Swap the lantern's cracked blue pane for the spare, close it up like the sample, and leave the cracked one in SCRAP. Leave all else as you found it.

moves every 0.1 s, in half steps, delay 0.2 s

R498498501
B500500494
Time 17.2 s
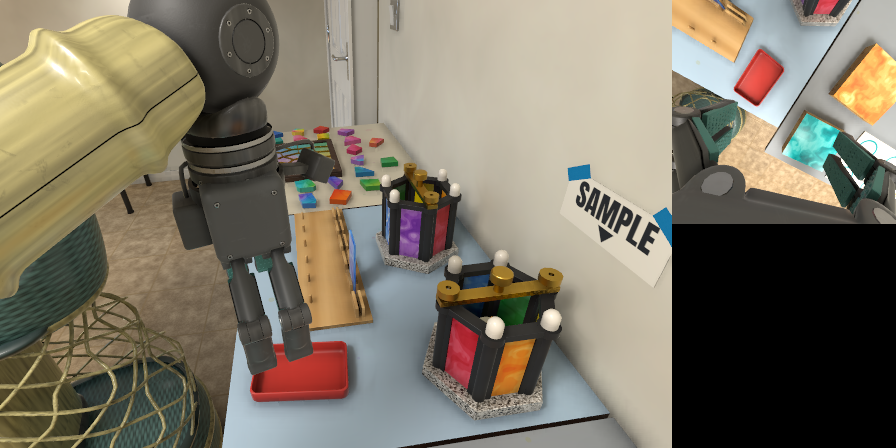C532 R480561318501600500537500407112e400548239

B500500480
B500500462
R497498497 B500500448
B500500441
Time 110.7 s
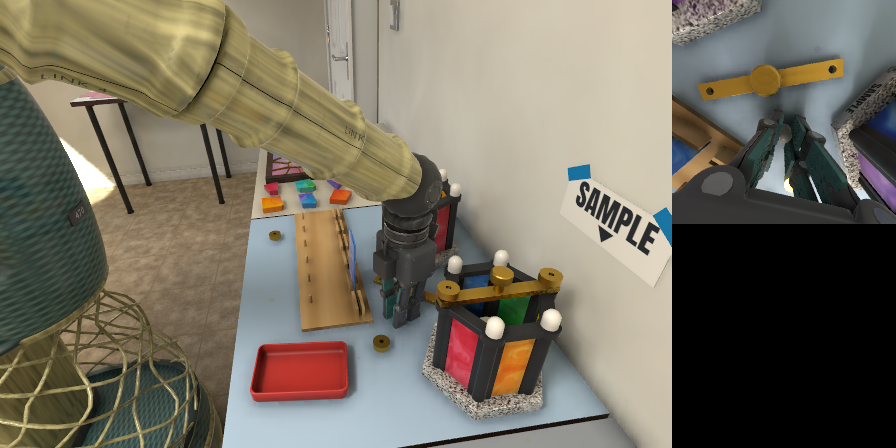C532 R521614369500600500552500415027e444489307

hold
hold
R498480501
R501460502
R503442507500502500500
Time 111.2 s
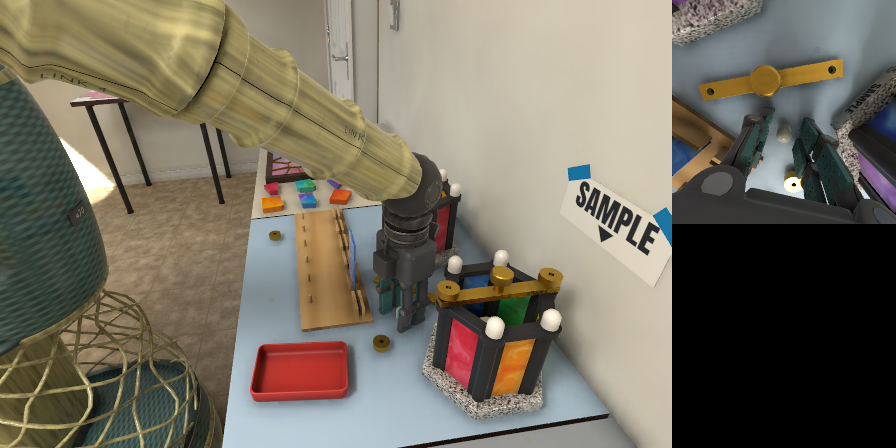C532 R521611369500600500552500415036e443488307

R508432514500504500500e484478502
R516430522500508500500e488478512
R520428528500510500500e492478523
R527422539500514500500e497476534
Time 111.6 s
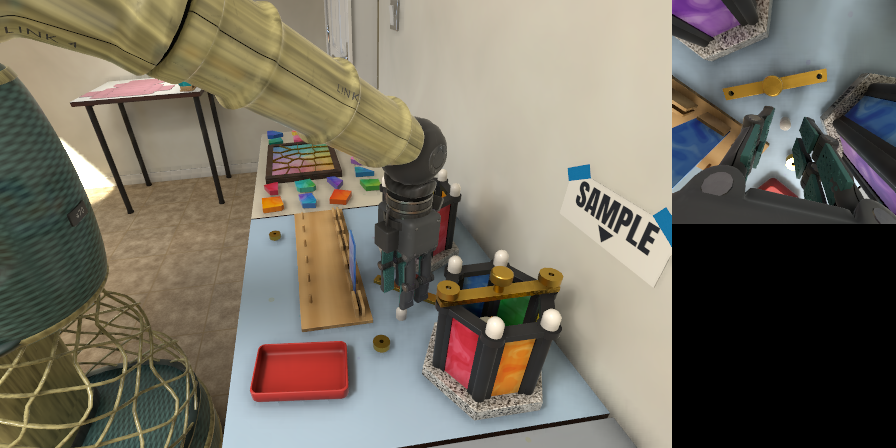C532 R523598372500600500549500413036e440483308

R533414547498520501500e500474546
R538410555500522500500e503476555
R542410565500522500500e507480564
R547418571500520500500e516490574
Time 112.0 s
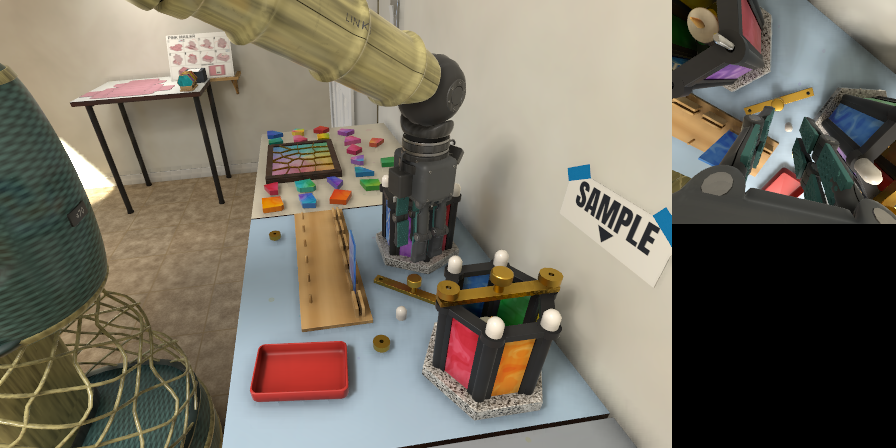C532 R530580382500600500537500407036e439477317

R554432577499518498500e523500581
R555458579499518498500e528512584
R550482572500516500500
R541498561500514500500
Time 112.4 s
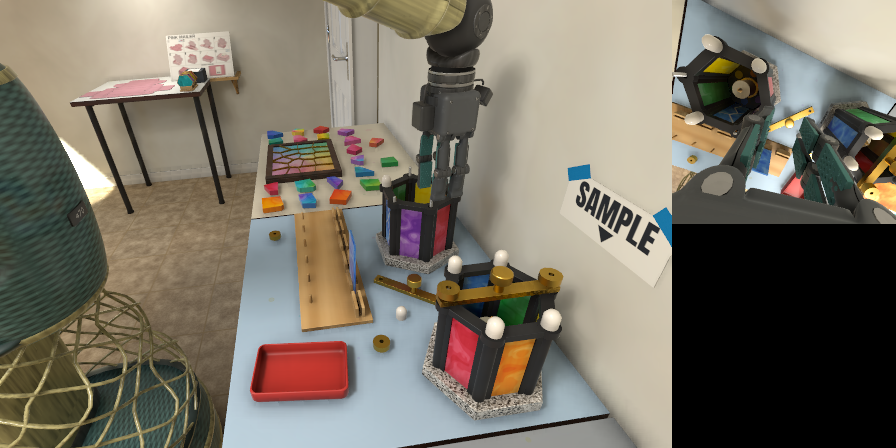C532 R541565398500600500523500403036e444477334

R533506547499512498500
R526510537501508497500
R521516530502504499500
R515520520500502500500
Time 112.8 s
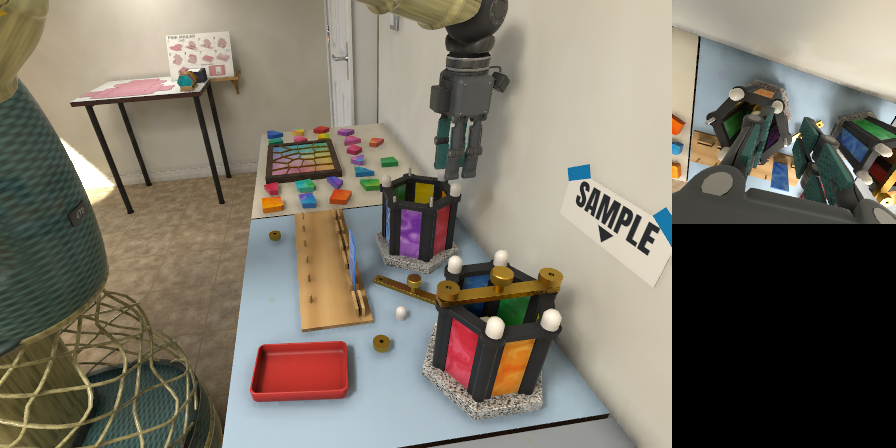C532 R548566409500600500514500401036e449482347

R506520510
R499510503
hold
hold
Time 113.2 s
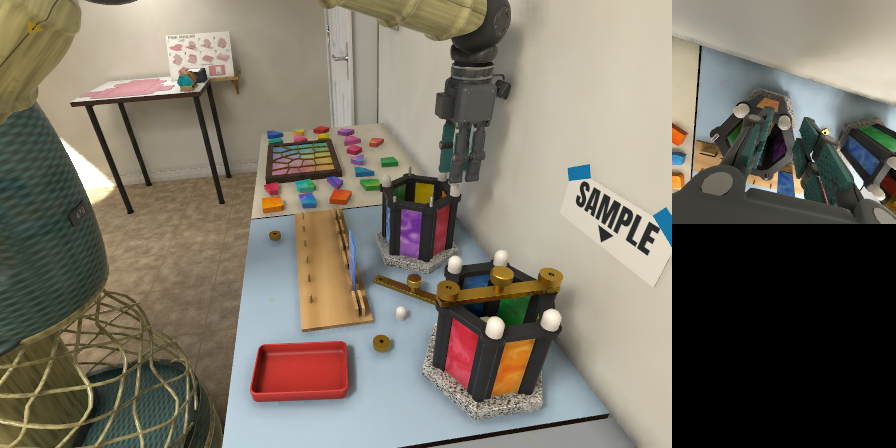C532 R550570411500600500513500401036e451485350

hold
hold
R500518500
R499536498
R499544498e510516494
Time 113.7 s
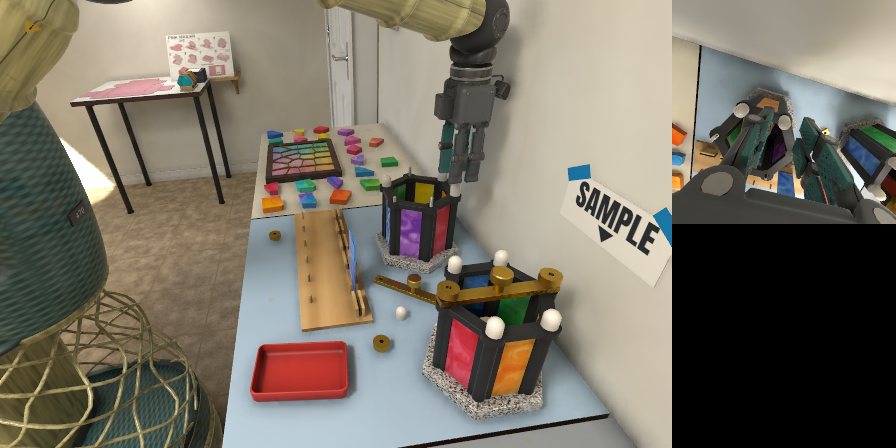C532 R550571411500600500514500401036e451485350

R500538500e510516492
R500524500
R500508500
hold
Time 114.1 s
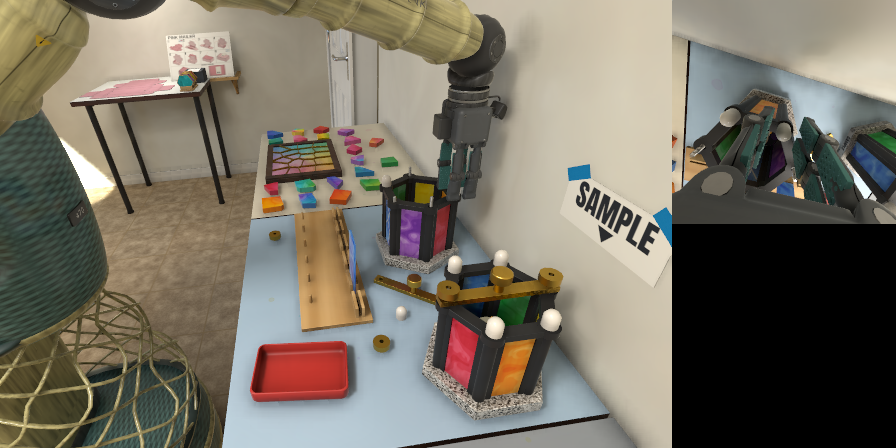C532 R550579411500600500514500401036e453488349

R500502500500502500471
hold
hold
hold
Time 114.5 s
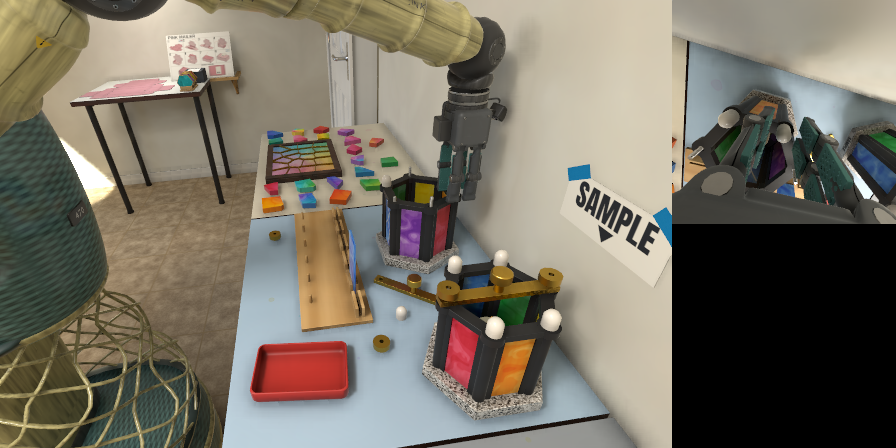C532 R550579411500600500513500401021e453488349

hold
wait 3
R499500498502500495500
R499500498505500491500
R499498498507500491500
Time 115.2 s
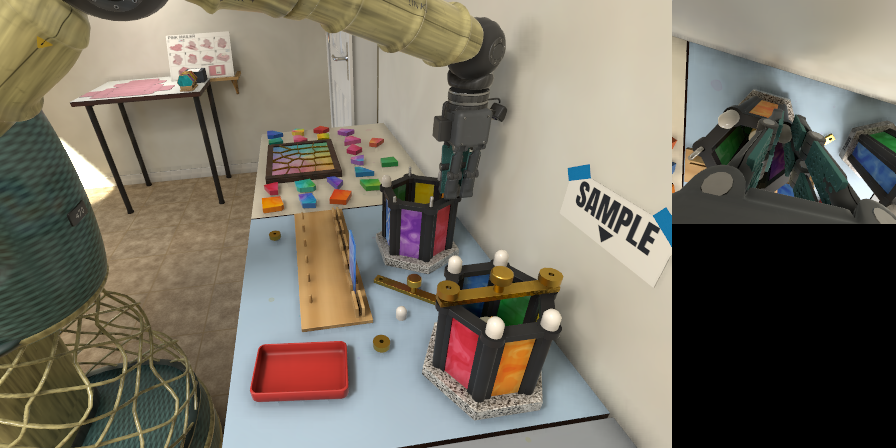C532 R550579411500600500513500401014e453488348

R497500499506500493500
R500496500497500503500
R501494502491500510500
R502494504493500509500
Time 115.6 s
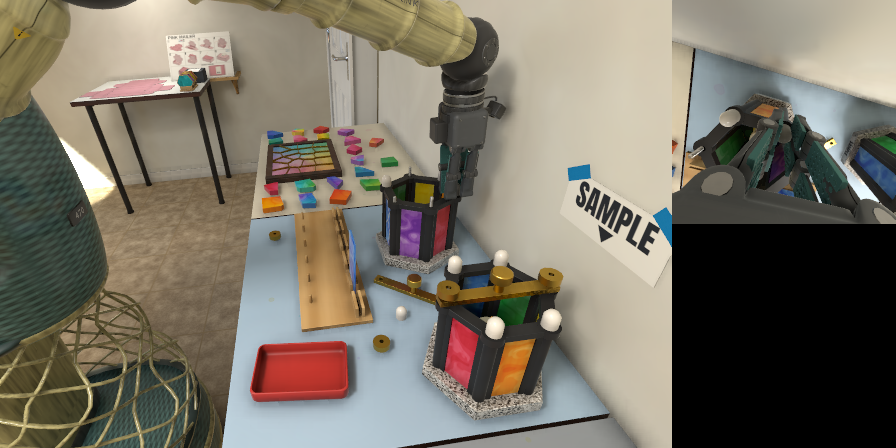C532 R550578411505600504513504401014e452486346

hold
hold
hold
R500488500
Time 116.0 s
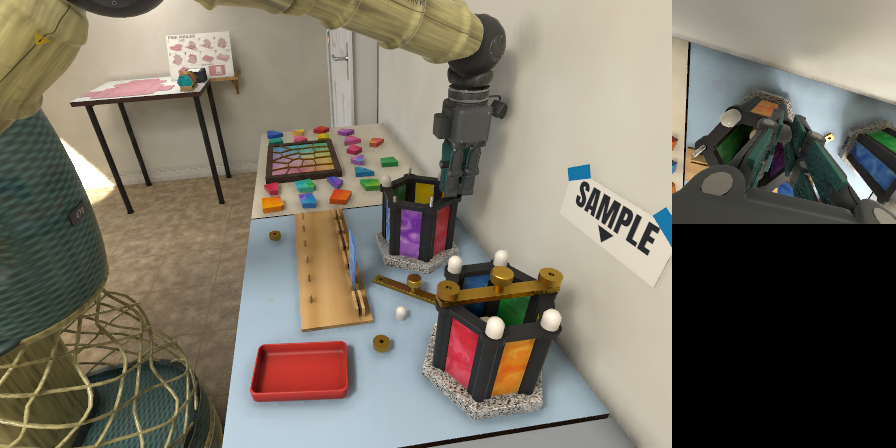C532 R550577411500600500513500401014e453487349

R500478496
R502472480
R505478459
R508506432500502500500
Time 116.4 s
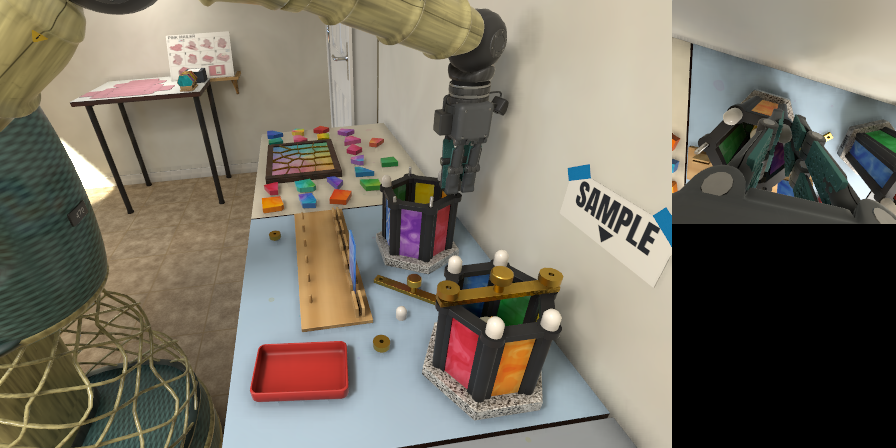C532 R551574409500600500513500401014e452486348

R509540414e502514443
R511570411500504500500e510526442
R510588424e513532453
R504600448498502501500e518538471
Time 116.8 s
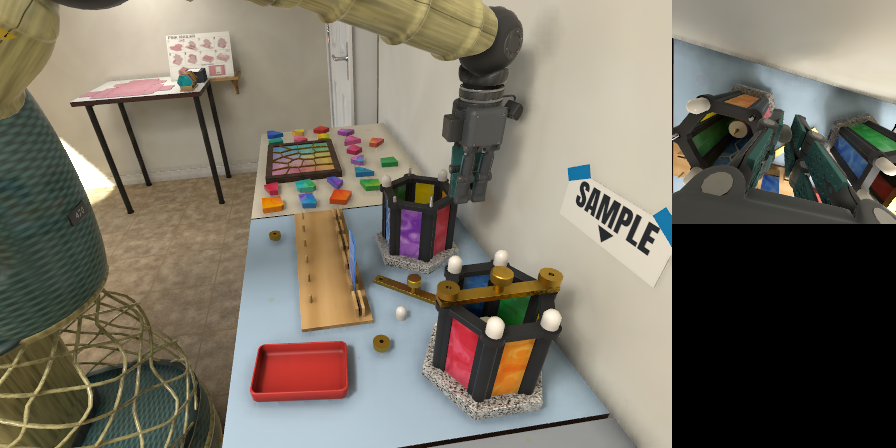C532 R552578395500600500511500401014e452488337

R503606471e522544486
R501598487500502500500
R500582496
R500556500
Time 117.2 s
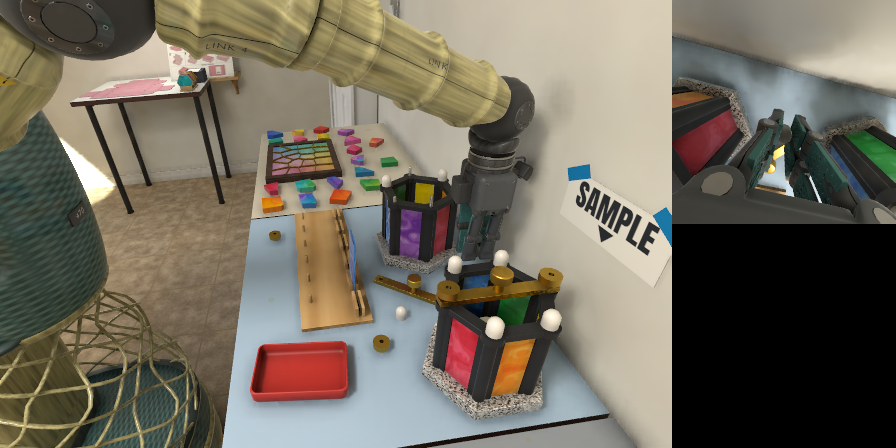C532 R554601385500600500510500400014e457497333

R499536503
R499524503
R498516501
R500508500
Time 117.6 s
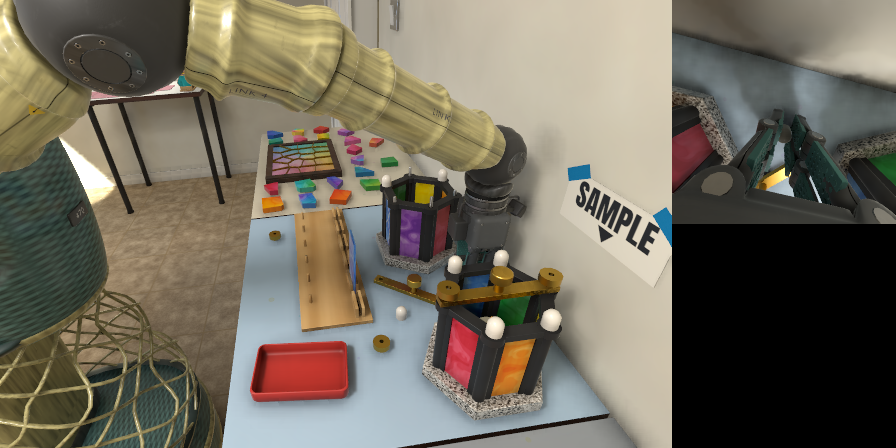C532 R554612385500600500509500400014e459501334

hold
hold
R500500500
R500498500500500500522
hold
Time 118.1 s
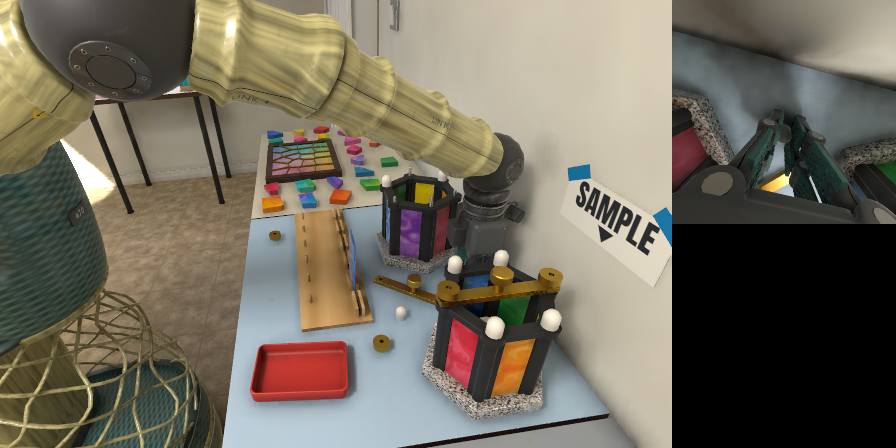C532 R554614385500600500509500400014e459502334

hold
hold
hold
hold
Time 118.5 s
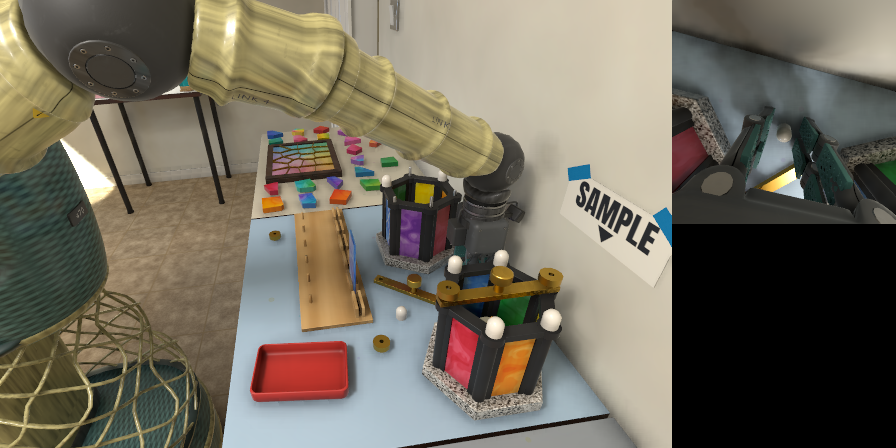C532 R554614385500600500509500400036e459502334

R498480501
R498460501e491484493
R501440502e486476493
R500432500e485472495
R501426502e483468496
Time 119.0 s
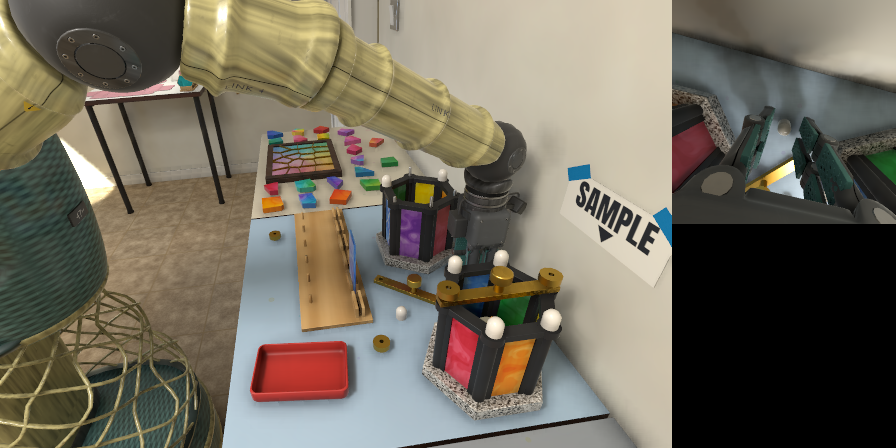C532 R554606385500600500509500400036e457498333

R498422505e482468499
R496414517e482466508
R496408532500498500500e482464518
R493408557e486466534
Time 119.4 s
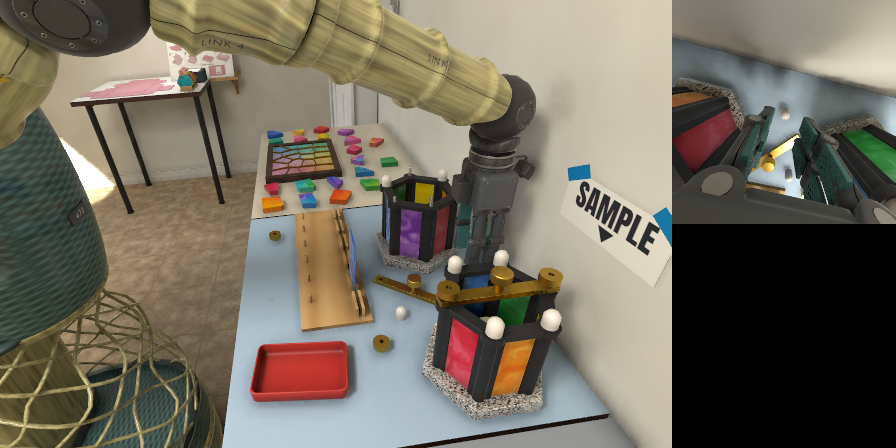C532 R553589386500600501509501400036e453491333

R491414577498498501500e490472548
R487434594498498501500e494482559
R486450601500498500500
R488466596500496500500
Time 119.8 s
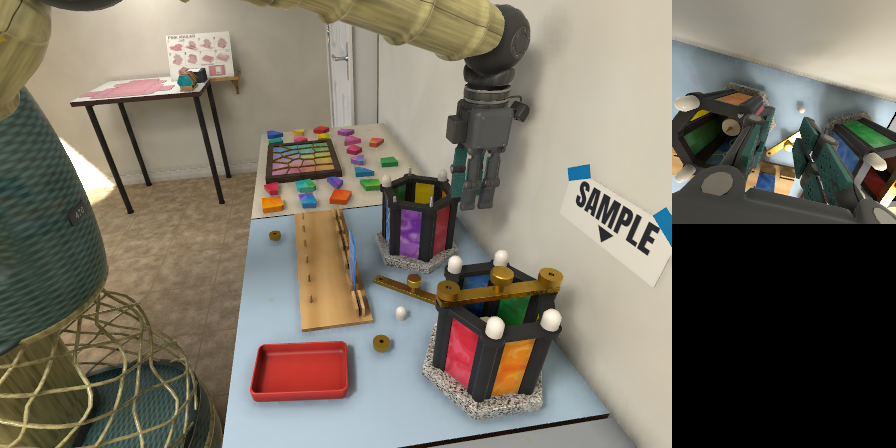C532 R551571402500600500511500401036e451485343

R490476584
R490488569
R494496552
R494508542
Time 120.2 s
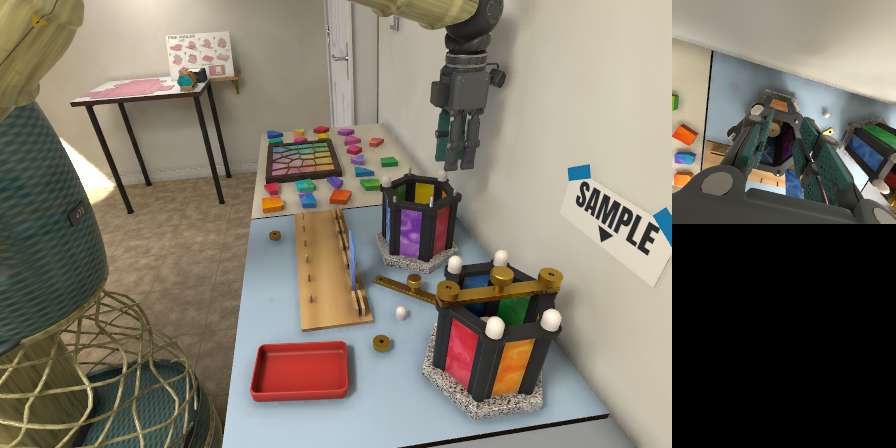C532 R549565421500600500512500401036e450484356

R495516535
R498520520e507512506
R499520507
R500514500
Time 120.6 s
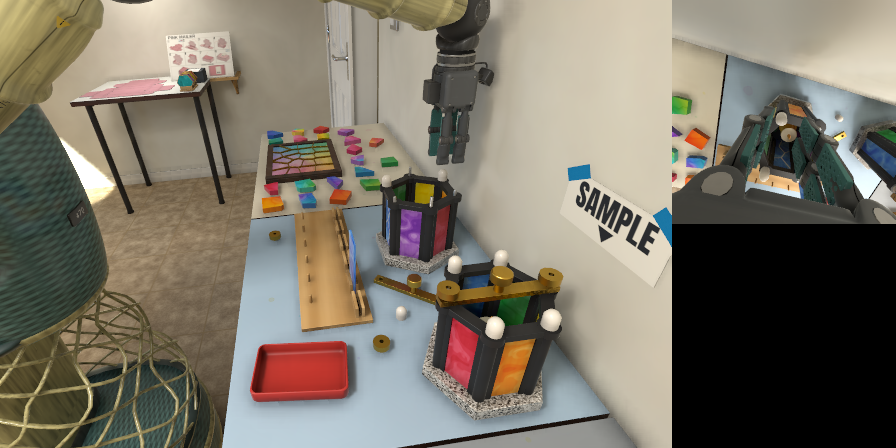C532 R548568428500600500513500401036e451486361

hold
hold
R500498500500498500500
hold
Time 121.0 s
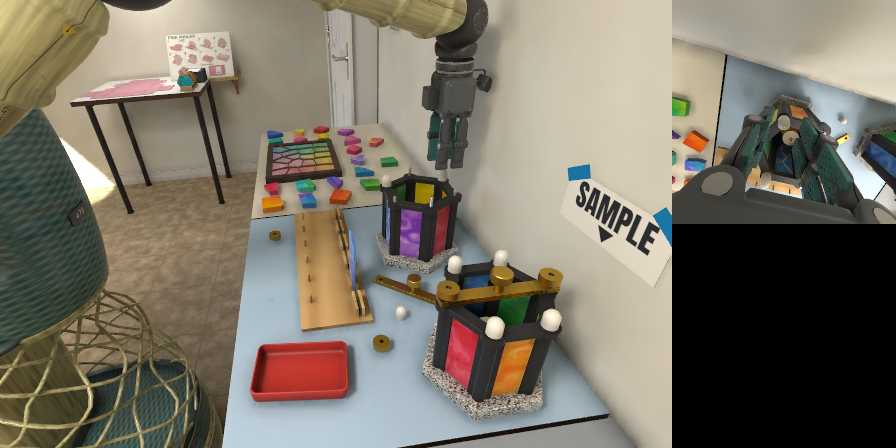C532 R548570428500600500512500401036e452487360

R500500500
hold
hold
R498518501
R498536501
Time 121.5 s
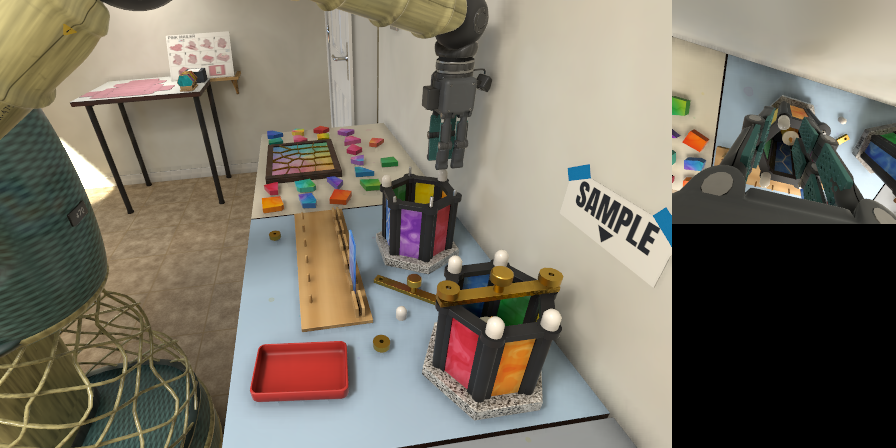C532 R548570428500600500513500401036e452487360

R500544500
R500538500
R500522500
hold
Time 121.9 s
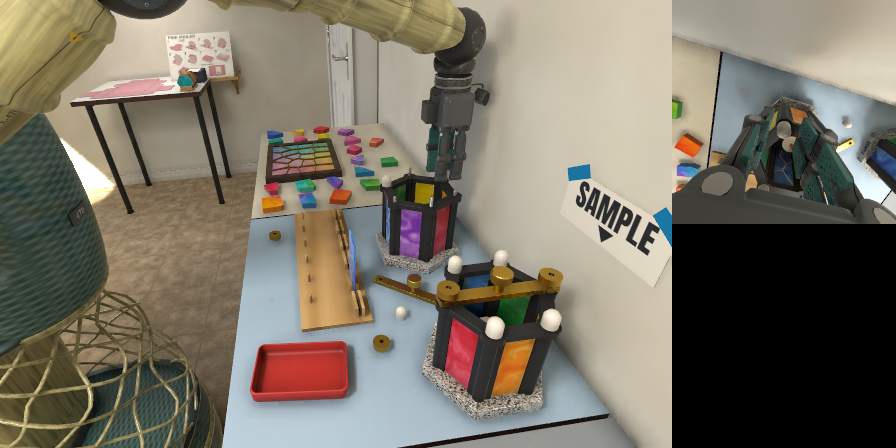C532 R548578428500600500513500401036e454489361

R500502500500500500490
R500502500500500500490
R500502500500500500490
R500504500500500500482
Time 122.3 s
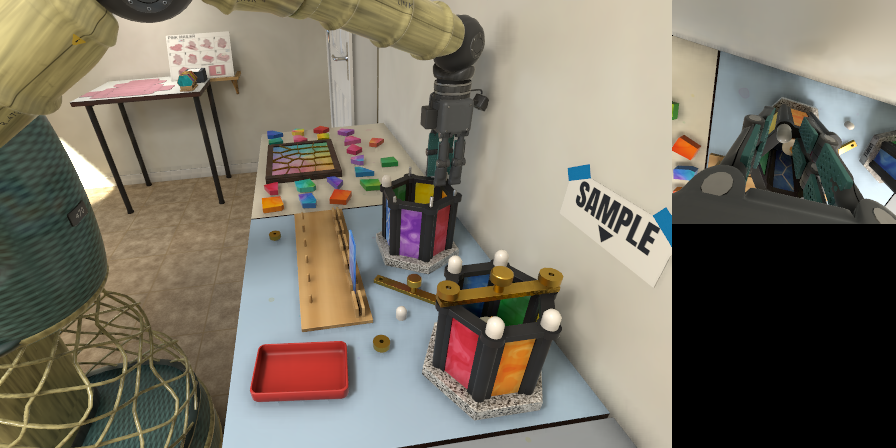C532 R548579428500600500513500401026e454489361

hold
hold
hold
hold
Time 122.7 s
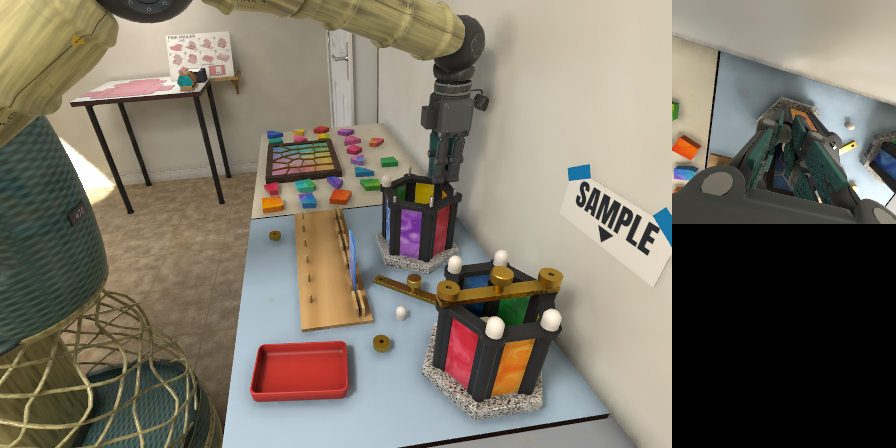C532 R548579428500600500513500401014e454489361

R498502501498500494500
R498500501496500491500
R498500501495500489500
R498502501497500493500
R500498500502500504500
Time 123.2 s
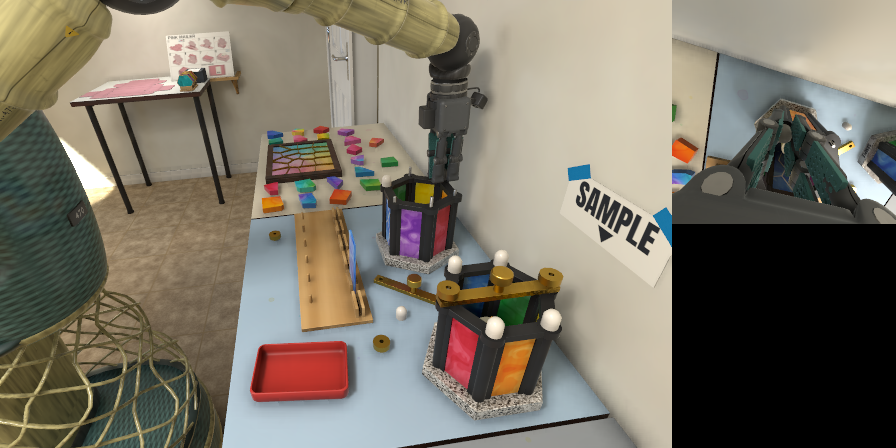C532 R548578428506600498513497401014e452486361

R502494499505500513500
hold
R500496500502500504500
hold
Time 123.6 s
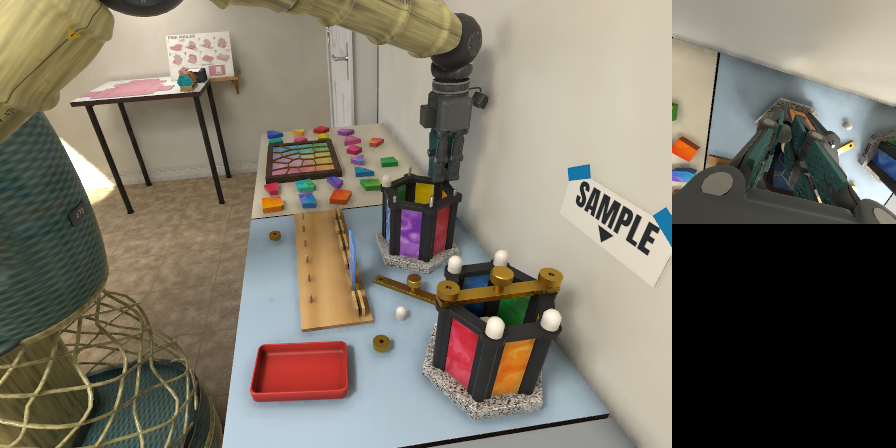C532 R548578427500600500513500401014e453489361

hold
R500488500
R496474502
R482458510e487480495
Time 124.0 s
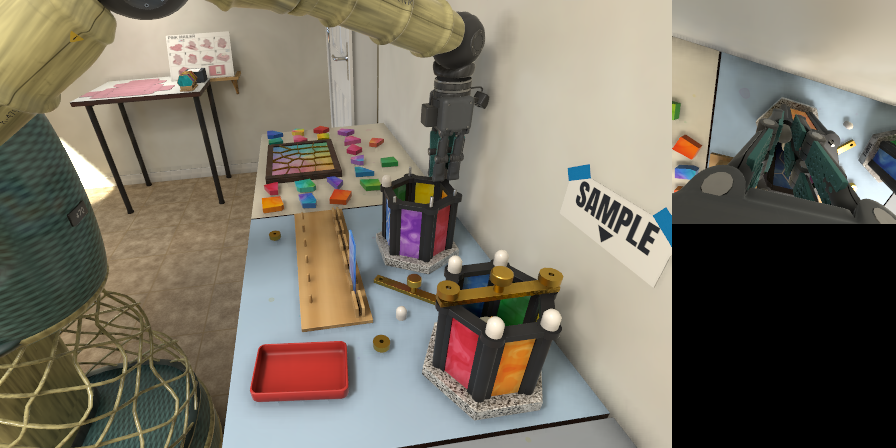C532 R548577428500600500513500401014e453488361

R463452520500498500500
R431464533500496500500
R403486547500494500500
R394516553498492501500e466456501
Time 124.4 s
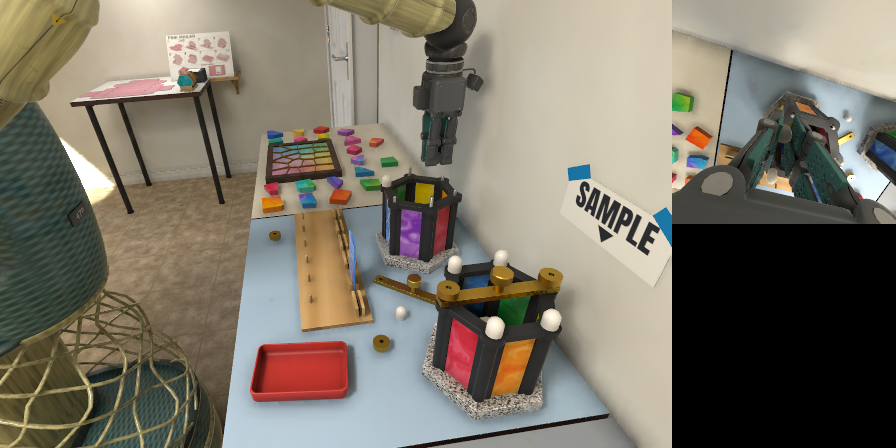C532 R540568432501600501515500401014e448481360

R402544550499492503500
R421578539501492502500
R439600530501494502500
R453612522501494502500e520526518
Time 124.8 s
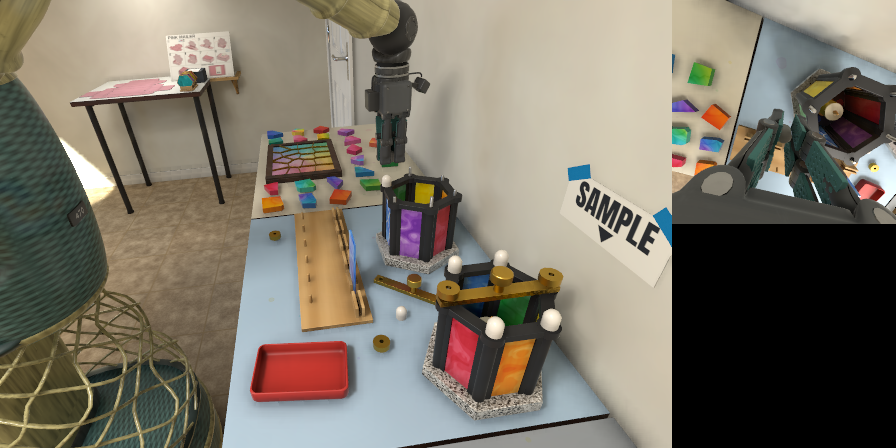C532 R519577442501600500521499402014e442474362

R466616516501494502500e527536519
R478608509e526538520
R485590506502496499500e523536519
R493564505e516526513
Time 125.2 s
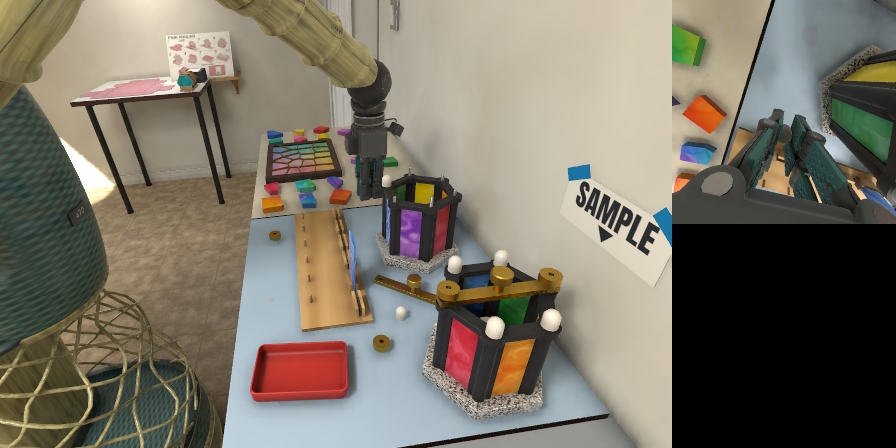C532 R512602446500600500524500403014e447481367

R498544501e513520510
R500528500e509514507
R500518500e506510504
R500510500
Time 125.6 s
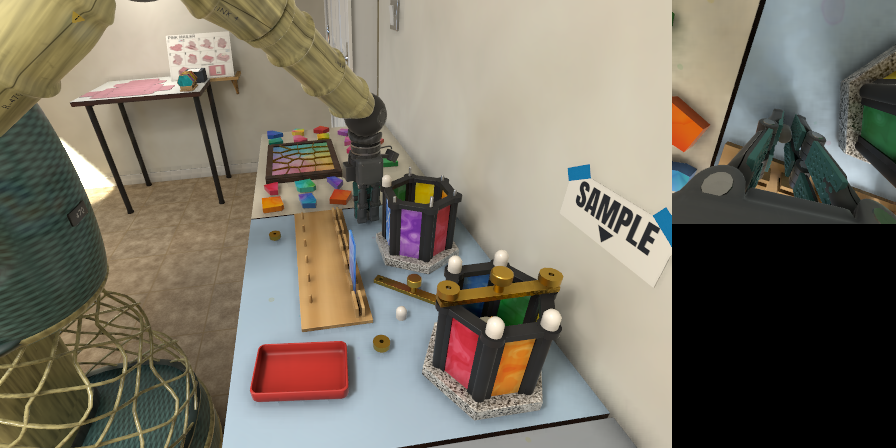C532 R511613446500600500525500403014e450486369

hold
hold
R500500500
R500500500500500500522
hold
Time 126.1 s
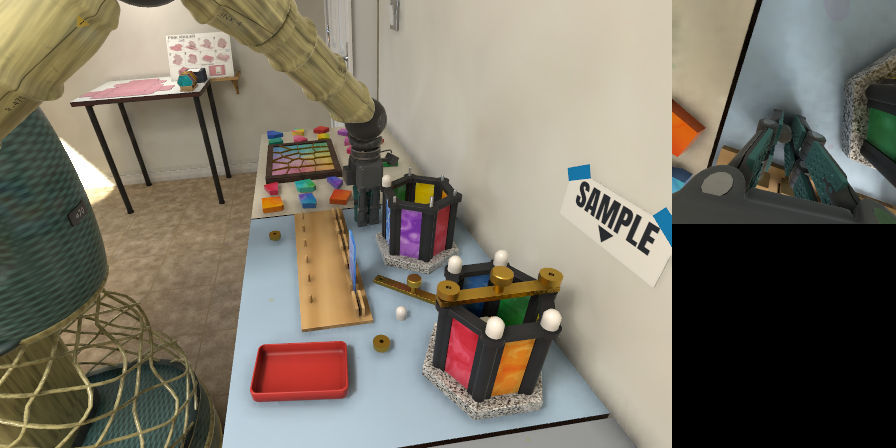C532 R511614446500600501525500403014e451486369

hold
hold
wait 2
R500482500
R500462500
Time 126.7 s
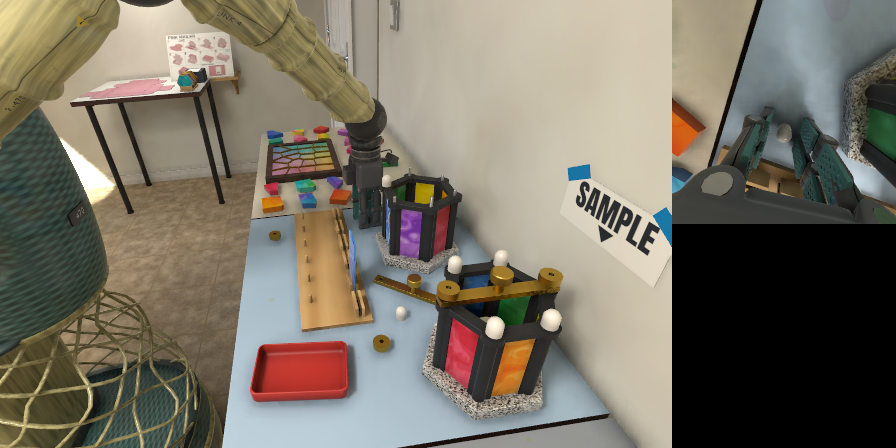C532 R511614446500600501525500403036e451486369

R498440501500492500500
R497430499498482501500e486476476
R500426500500478500500e488478470
R502424499500476500500e486478471
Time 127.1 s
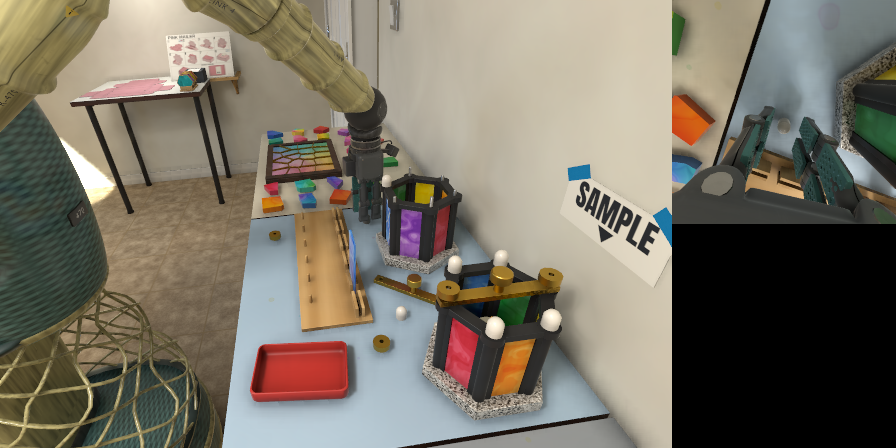C532 R511604446500600500529500404036e448481366

R503412497500472500500e484474468
R504402490500466500500e486476460
R513402469500458500500e488482444
R519414451498450501500e494492433
